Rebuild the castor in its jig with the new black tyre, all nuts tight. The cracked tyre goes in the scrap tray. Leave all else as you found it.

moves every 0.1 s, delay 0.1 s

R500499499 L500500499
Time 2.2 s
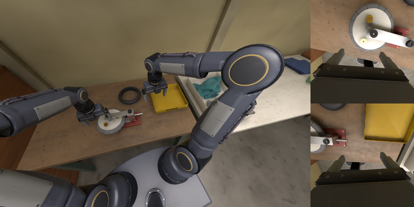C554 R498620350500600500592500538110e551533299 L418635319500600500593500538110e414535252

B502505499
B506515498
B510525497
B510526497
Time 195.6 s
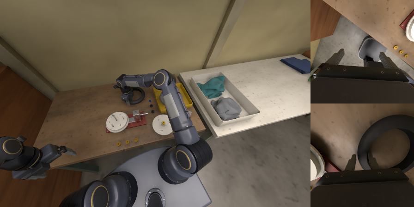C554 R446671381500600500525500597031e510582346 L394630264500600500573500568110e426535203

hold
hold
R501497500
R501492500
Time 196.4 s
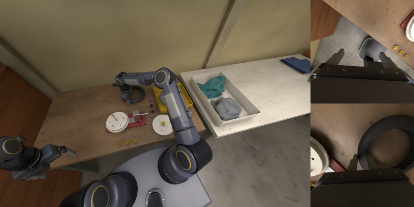C554 R446664379500600499524501597028e512578345 L394630264500600500573500568110e426535202

R495455453501487500500
R495464446501485500500
R494472439501484500500
R494478437500483500500e503479485
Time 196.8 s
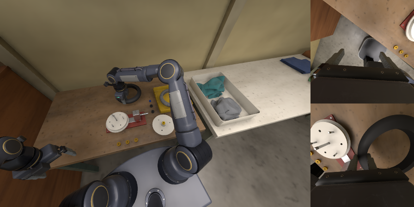C554 R444645359500600501504499600028e516561336 L394630264500600500573500568110e426535203

R493483436500483500500e499484486
R493488434500482500500e495486486
R494498438500483500500
R495510444500485500500
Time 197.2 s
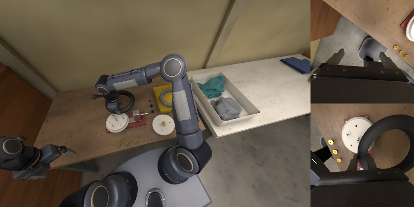C554 R440639332500600500479500598028e514555331 L394630265500600500573500568110e426535203

R496523456501488500500
R497534470501492500500
R499534485500496500500
R501526494
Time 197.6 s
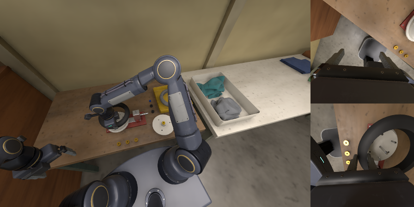C554 R439650316500600500464500593028e507558330 L394630265500600500573500568110e426535203

R501514498
R501504500
hold
hold
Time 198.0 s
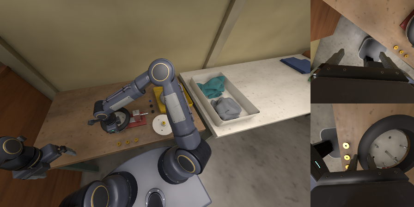C554 R438656315500600500464500593028e505560330 L394630265500600500573500568110e426535203

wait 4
R501502500502500501500
R501506501
R501508500
R502507500
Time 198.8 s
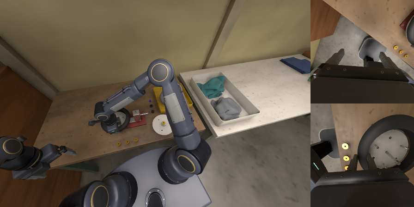C554 R438658315500600501464499593028e504560331 L394630265500600500573500568110e426535203

R502504500
R501501500
hold
hold
hold
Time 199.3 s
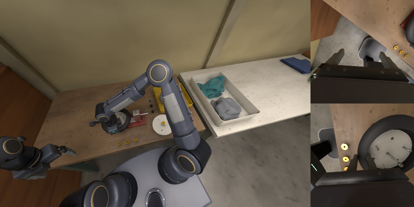C554 R438659315500600501464499593028e504561331 L394630265500600500573500568110e426535203

R501502500
R501505500
R501507500e499507505
R501508501e499508506
Re499506504
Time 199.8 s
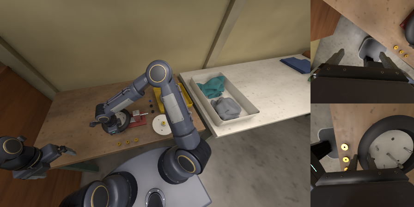C553 R438660315500600502464499593028e503561331 L394630265500600500573500568110e426535204

R502506502
hold
hold
hold
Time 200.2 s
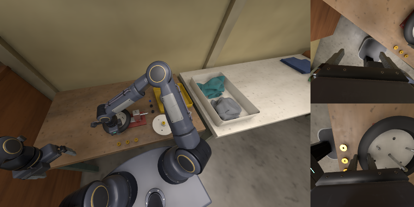C554 R438662315500600500463499593028e504563332 L394630265500600500573500568110e426535203

hold
hold
R501499500500500500524
hold
hold
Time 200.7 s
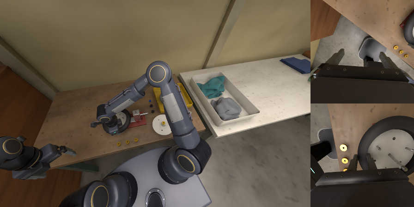C554 R438662315500600500463500593028e504563333 L394630265500600500573500568110e426535203

hold
hold
hold
hold
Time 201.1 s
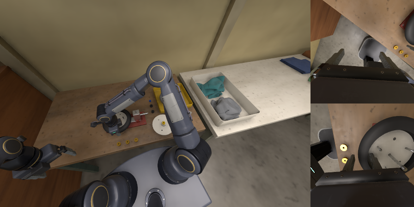C554 R438662315500600500464499593052e503563333 L394630265500600500573500568110e426535203

hold
R501498499
R501494499
R501488499
R501482499
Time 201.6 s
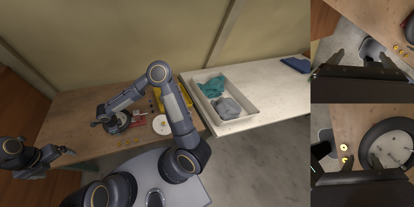C554 R438661315500600501464499593052e504563332 L394630265500600500573500568110e426535203

R501479499
R501477500
R501482500
R501491499
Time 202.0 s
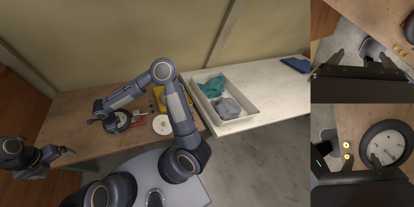C554 R438651315500600501463499593052e507558330 L394630265500600500573500568110e426535203

hold
hold
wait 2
R505492501
R511485502
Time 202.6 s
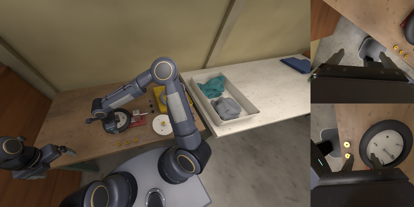C554 R438651315500600501464499593052e507558330 L394630265500600500573500568110e426535203

R527485505
R543490509
R557497512
R564503514
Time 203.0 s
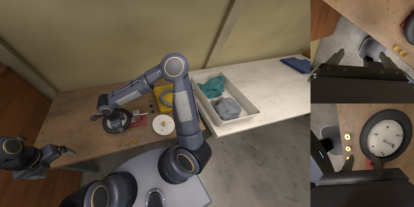C554 R452646318499600501464499593052e524551329 L394630265500600500573500568110e426535203

R566507514
R566508514
R566508514e553490483
R565508513
